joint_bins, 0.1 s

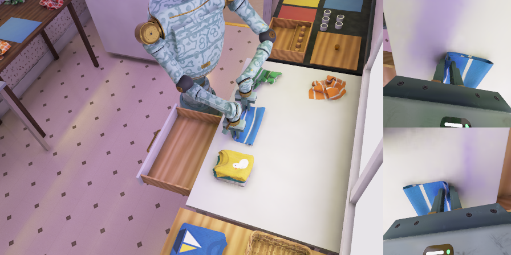R joints 31 -10 -17 59 148 102 44, 487 -73 815, 6 4 -100, -82 -56 -7, 14. L joints 48 24 -86 91 71 -92 43, 377 96 815, 7 3 -100, 82 57 7, 14. Torso joints 438. Base. Camera 1321 -726 2279, -55 27 -79, 56 82 -11

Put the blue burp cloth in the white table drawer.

128 128 128 128 128 128 128 29 128 128 128 128 128 128 128 27 128 128 128 128
